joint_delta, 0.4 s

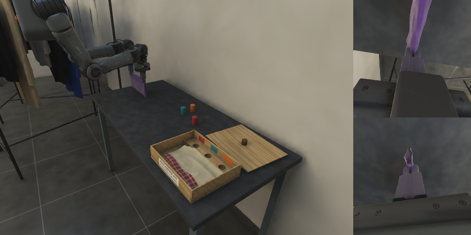R joints 17 -7 -12 86 -11 -104 -66, 512 -104 907, 0 0 -100, -100 0 0, 2. L joints 18 -4 -20 86 10 -104 -80, 512 105 907, 1 0 -100, -100 0 -1, 2. Torso joints 528. Base. Camera -71 -1417 1402, 48 73 -48, 84 -55 1

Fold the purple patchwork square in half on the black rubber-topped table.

R499500501502500500499502 L500500498500500500501501 B470417502
